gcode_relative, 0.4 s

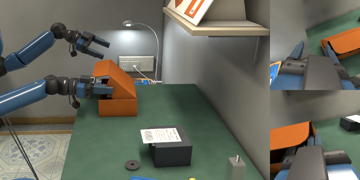R 549 -106 113, 98 -19 -8, -19 -98 -1, 6. L 561 163 197, 88 -30 -37, -44 -80 -40, 74. Base. Camera 420 -1098 542, 21 90 -40, 98 -22 1

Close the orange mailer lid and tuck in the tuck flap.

T1 G91 G1 X-0.1 Y0.3 Z0.2 A0.0 B0.0 C0.0 S0.0
T2 G91 G1 X7.0 Y-65.0 Z34.8 A29.4 B14.2 C-15.0 S74.2
